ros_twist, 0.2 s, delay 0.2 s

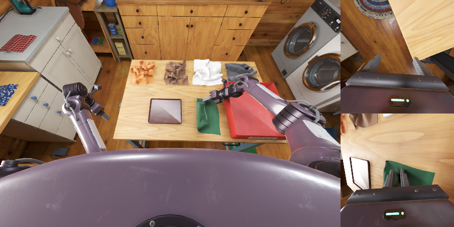R 581 -246 23, 20 57 -80, 14 -82 -55, 16. L 429 394 114, -1 0 -100, -54 -84 0, 92. Base. Head 0 63. Camera 119 -1 735, 45 0 -89, 0 -100 0

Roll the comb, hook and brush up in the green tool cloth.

right_twist: {linear: {x: 0.000, y: -0.021, z: 0.010}, angular: {x: -0.01, y: 0.00, z: 0.00}}
right_gripper: {position: 0.016}
left_twist: {linear: {x: 0.000, y: 0.000, z: 0.000}, angular: {x: 0.00, y: 0.00, z: 0.00}}
left_gripper: {position: 0.092}
cmd_vel: {linear: {x: 0.000, y: 0.000}, angular: {z: 0.00}}
head: {pan: 0.00, tilt: 0.00}
